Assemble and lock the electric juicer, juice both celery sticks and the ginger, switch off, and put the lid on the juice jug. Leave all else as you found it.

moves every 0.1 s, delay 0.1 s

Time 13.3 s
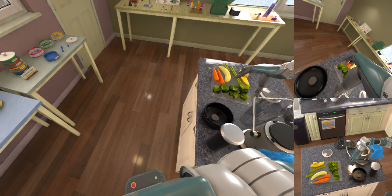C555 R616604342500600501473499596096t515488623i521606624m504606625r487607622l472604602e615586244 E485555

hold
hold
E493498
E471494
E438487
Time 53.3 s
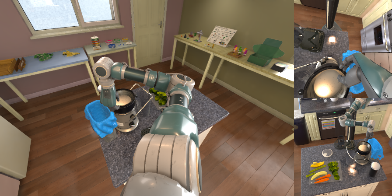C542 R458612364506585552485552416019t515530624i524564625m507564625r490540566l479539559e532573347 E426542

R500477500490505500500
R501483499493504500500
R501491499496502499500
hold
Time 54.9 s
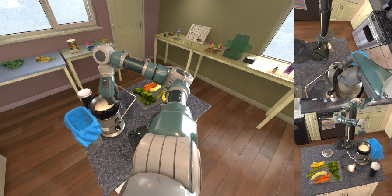C542 R458604364509591540480541411019t515530624i524564625m507564625r490540566l479539559e527570348 E426542

B492497424
B492497421
B492497420
B491497423
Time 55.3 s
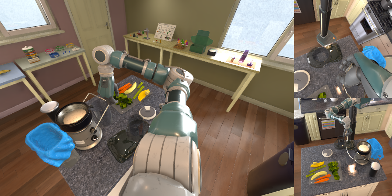C542 R458604364509591540480541411019t515530624i524564625m507564625r490540566l479539559e526569348 E426542

B492497427
B492497433
B494498440
B495498450
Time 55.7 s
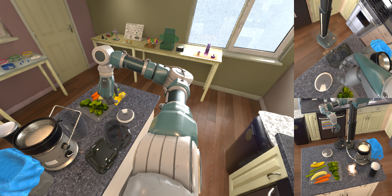C542 R457604364509591540480541411019t515530624i524564625m507564625r490540566l479539559e529569348 E426542

B496498461
B497498473
B498499486
hold
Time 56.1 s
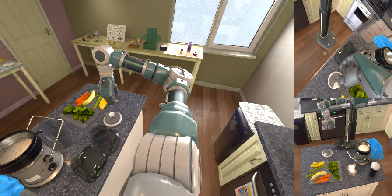C542 R457604364509591540480541411019t515530624i524564625m507564625r490540566l479539559e529569348 E426542

hold
hold
hold
hold
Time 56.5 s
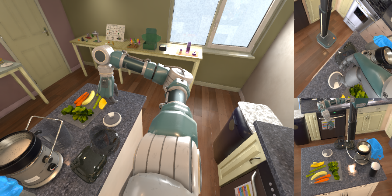C542 R458604364509591540480541411019t515530624i524564625m507564625r490540566l479539559e530569348 E426542

hold
hold
hold
E502501
E518502
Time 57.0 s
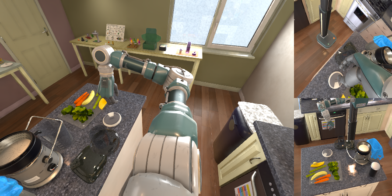C542 R458604364509591540480541411019t515530624i524564625m507564625r490540566l479539559e530569348 E426542

E547503
E582505
E611506
E626507
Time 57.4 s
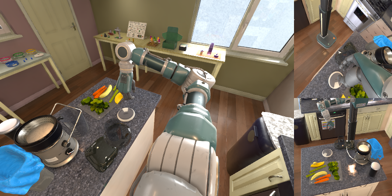C543 R487603370517591537462541417019t515530624i524564625m507564625r490540566l479539559e554569339 E438543

E624507
E605506
E571504
hold
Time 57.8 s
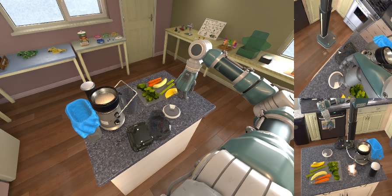C545 R556603359533591524427541445019t515530624i524564625m507564625r490540566l479539559e601568299 E467545

hold
hold
hold
hold
hold
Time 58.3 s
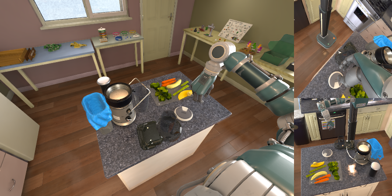C545 R568603353535591521422541452019t515530624i524564625m507564625r490540566l479539559e607568290 E472545

hold
Rt500496501i501506501m500501500
Rt499478502i501526500m500515501r500500507l500500502
Rt497457497i499547493m499539497r498513533l500502522
Rt499447487i499550486m498552490r496554548l496528543
Rt500457481i497538482m497548482r496580532l490569533
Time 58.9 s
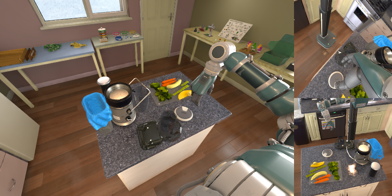C545 R568603353535591521422541452083t513498625i524601623m506592625r489545590l479538575e607568290 E472545

Rt500476485i497520487m498528485r499568505l489577504
Rt501491492r502534492l495554480
Rt501497496r502516492l500522482
Rt501500499i500500501m500500501
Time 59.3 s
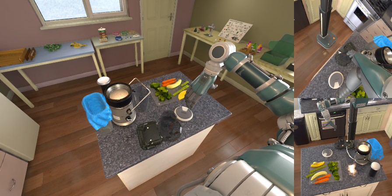C545 R568603353535591521422541452096t514465607i521629607m504629608r487623609l469620589e607568290 E472545

R494502498499505501500t500502501i500499501m500500501r500505497
R487505497498511503500t501500500i500500501r499500500l500501499
R483508497498516505500t500502502i500498501m500499500r500499501l500500501
R481509497499518505500t500499500i500499501m500499501l500501500
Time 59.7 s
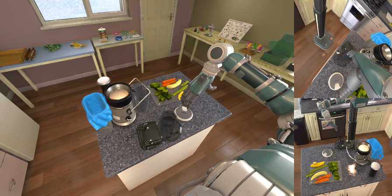C545 R564604353534593516417538460096t515465607i521629608m504630609r487629606l469624584e606567291 E472545

R480509497499518506500t500501500i500498501r500498501l501498503
R480509496499518506500t500509506i500494504m500496502r500498502l501497503
R480509496499518506500t500502503i500498502m500497502r500498502l501498502
R481509497500518506500t500504503i500497502m500497501r500498502l501498502
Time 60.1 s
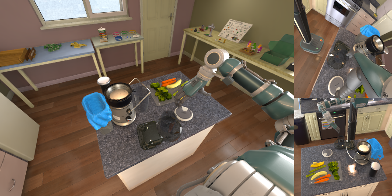C545 R556609352529596505406530483096t515470611i521624611m504627611r488627608l470622587e606571290 E472545

R481509497500518506500t500496497i500502499m500501500r500499501l500501499
R481510496500518506500t500501501i500499501m500500501r500498502l501498502
R480509496501518506500t500510506i500494503m500497501e500516491
R481509496502518506500t500500501i500498502m500497502r500497502l500500501
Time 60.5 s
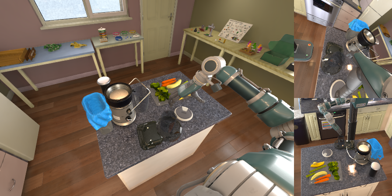C545 R548613351521598498403521509096t515470612i521624612m504626612r488625610l471621588e606577288 E472545

R481509496502518506500t500502502i500499501m500499501l500499502
R481509496502518506500t500509505i500495503m500497502r500498502l501498503
R481509496502518505500t500499500i500499502m500498502l501499501
R481509495502518505500t500503501i500498501m500499501r500498502l501498502
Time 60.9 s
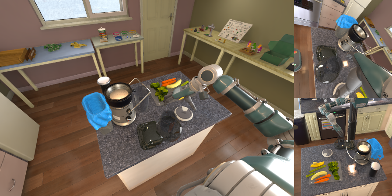C545 R540617350512599496407513535096t515478617i521619615m504622614r488623612l471618591e605584284 E472545

R480509495503518505500t500494496i501502499m500501500r500498501l500499501
R480508496504518505500t500499499i500498501r500498501l500498502
R481508496504517505500t500509504i500493503m500497501
R482510496503516504500t500501501i500499502m500498503
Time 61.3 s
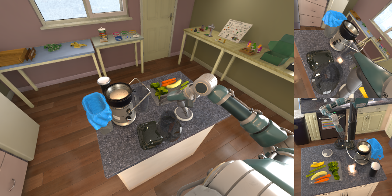C545 R532621348504600498419505558096t515475615i521619616m504622615r488620613l472616593e604591280 E472545

R487508496502512503500t500506503i500499501m500499501
Rt500494498i500503499
Rt500496498m500498501
hold
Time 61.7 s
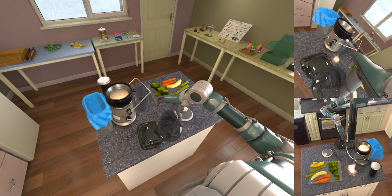C545 R528624348500600500428500569096t515477617i521617617m504621616r488620614l472616594e603596277 E472545

Rm500499501
R499499499501500500500
hold
hold
hold
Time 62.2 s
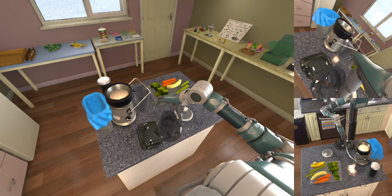C545 R528624348500600500427500569096t515475616i521618616m504619617r488620614l472616594e603596277 E472545

hold
R499500498
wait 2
R500513499
R501526499
R501530499
R501527499
